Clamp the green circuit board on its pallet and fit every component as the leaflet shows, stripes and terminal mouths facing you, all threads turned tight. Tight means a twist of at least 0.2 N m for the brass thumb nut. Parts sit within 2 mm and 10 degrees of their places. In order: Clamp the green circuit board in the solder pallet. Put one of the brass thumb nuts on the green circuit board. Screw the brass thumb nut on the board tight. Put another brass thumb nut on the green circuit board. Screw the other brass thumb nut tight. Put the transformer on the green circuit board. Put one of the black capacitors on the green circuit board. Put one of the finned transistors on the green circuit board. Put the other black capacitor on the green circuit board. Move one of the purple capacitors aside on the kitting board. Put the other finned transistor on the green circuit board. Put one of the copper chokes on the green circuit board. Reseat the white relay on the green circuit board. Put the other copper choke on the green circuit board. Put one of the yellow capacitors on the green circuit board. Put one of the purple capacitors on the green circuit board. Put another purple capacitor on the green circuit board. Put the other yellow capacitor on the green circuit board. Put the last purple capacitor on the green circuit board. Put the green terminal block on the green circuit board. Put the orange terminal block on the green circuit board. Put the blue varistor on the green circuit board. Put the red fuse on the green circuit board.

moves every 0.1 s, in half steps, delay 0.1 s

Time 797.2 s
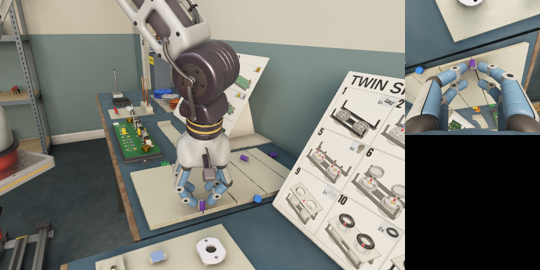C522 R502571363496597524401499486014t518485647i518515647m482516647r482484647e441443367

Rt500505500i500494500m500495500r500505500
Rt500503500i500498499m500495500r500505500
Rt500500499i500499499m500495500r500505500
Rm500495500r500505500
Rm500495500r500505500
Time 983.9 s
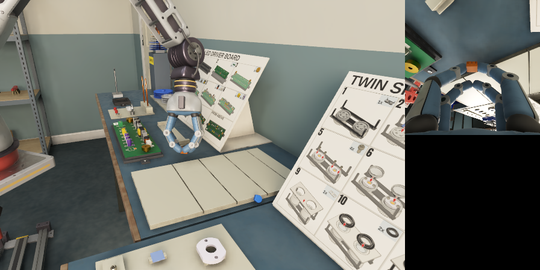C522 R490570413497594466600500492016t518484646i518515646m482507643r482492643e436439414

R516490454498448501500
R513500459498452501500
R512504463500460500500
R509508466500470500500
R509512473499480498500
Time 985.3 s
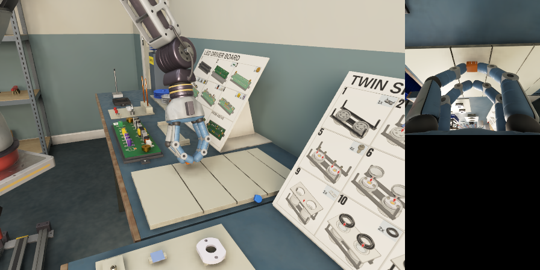C522 R496570398514594469592500540016t518484646i518515646m482507643r482492643e433435405

R500508500
R500510500
R500510500
R500510500
R500510500
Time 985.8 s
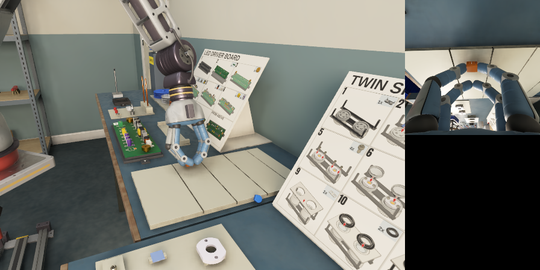C522 R496572398514594469592500539016t518484646i518515646m482507643r482492643e434436405

R500506500
R500506500
R500500500t500508497i500490496m500498499r500503499
hold
Rr500502499
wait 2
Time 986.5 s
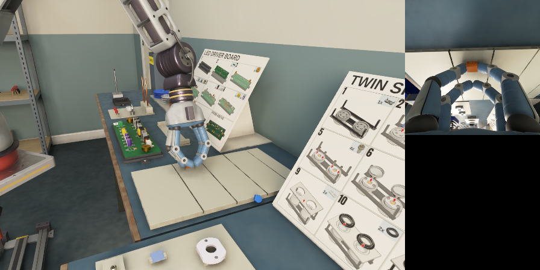C522 R496573398514594469592500539015t518484646i518516646m482507643r482493643e435436405

hold
Rt500504499i500495499m500499500r500501500
Rt501500500i500499500m500500501r500501500
Rt500499500i500501500m500501500r500499500
hold
Rt500499500i500501500m500501500r500498500
Rt500499500i500501500m500502500r500498500
Rt500495500i500505500m500506501r500494501
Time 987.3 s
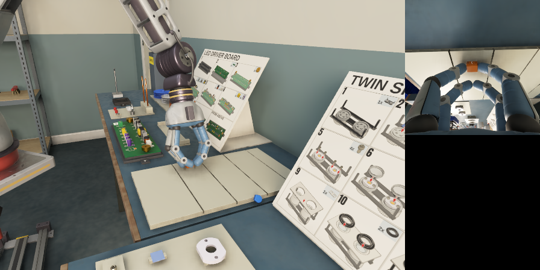C522 R496573398514594469592500539019t518482646i518517646m482508643r482492643e435436405

Rt500492500i500508500m500511502r500489502
Rt500491500m500512502r500488502
Rt500493500i500504500m500509502r500490502
Rt500495501m500506502
Rt500498500i500500501r500496501
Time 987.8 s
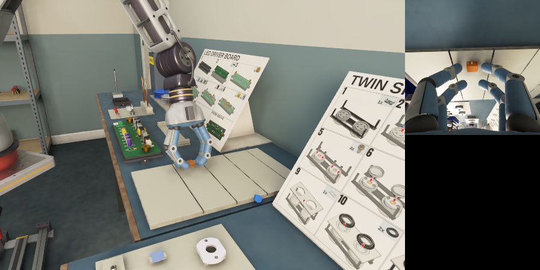C522 R496573398514594469592500539036t518472646i518525646m482521646r482479646e435436405

R500492500500504500500t500503501
R501476502501510498500m500501500
R503470503506526492500t500504501i500499500
R505478505513546486500t500505498i500491497m500492497r500508498
R510488506515562481500t500501500i500499500m500501500r500500501
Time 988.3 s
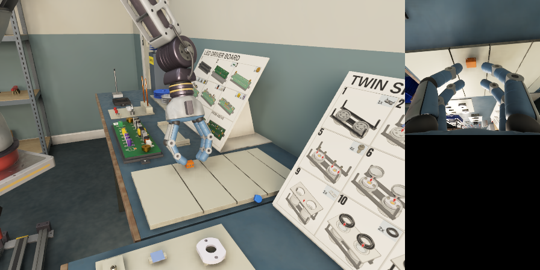C522 R496568399513594470596495526032t518475647i518524647m482523647r482476646e432434404

R510490506515572481500r500499501
R509492504515576481500i500504501m500504501
R511492501517576481500r500498500
R510492499517574481500
R508494498516574483500
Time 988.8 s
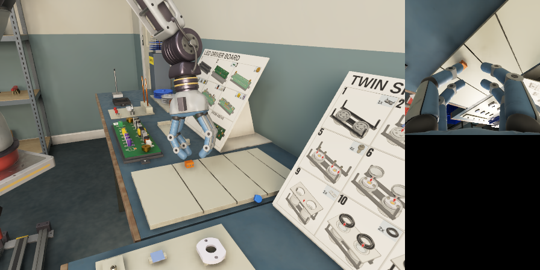C522 R499566400512596475589479460032t518476647i518524647m482524646r482476647e431433402

R505496496515576485500
R505496496515578487500
R505496495515578487500
R505496495515576487500
R502498493515576487500
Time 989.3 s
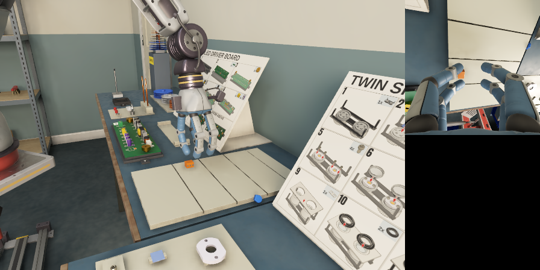C522 R500565399509598481538479410032t518476647i518524647m482524646r482476647e432433400

R500498492514578490500
R498498492514578492500
R496498493512578492500
R494500493513578494500
R492502494513578496500
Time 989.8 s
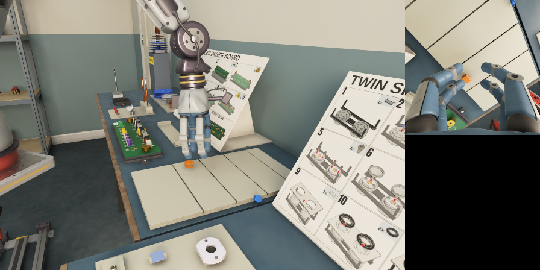C522 R500564397506599488467491406032t518476647i518524647m482524646r482476647e432433397

R492502494512574497500
R493502496510570497500
R491504498508562500500
R492504500508552500500
R492508500506540500500
